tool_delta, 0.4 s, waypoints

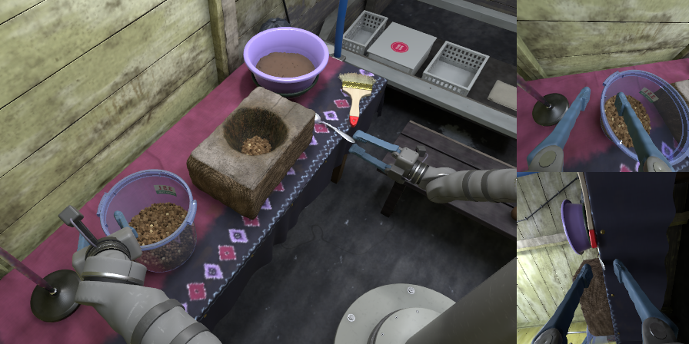R 266 855 706, -81 -1 59, 0 100 1, 44. L -318 677 350, -42 62 67, 85 0 53, 52. Camera 850, -2 81 58, 100 2 0

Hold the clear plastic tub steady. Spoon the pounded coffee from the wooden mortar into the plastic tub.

R501503522499500500500 L491500511500500500500
